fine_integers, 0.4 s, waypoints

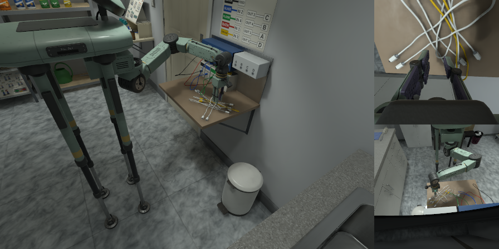R 678 -196 884, 0 0 -100, 100 6 0, 30. Base. Camera -9 -960 1495, 41 66 -63, 86 -51 2
67782,-19634,88408,-21531,-22857,-67,2973,0,0,0

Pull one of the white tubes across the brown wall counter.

67815,-19511,86373,-21976,-22434,-67,1575,0,3,1
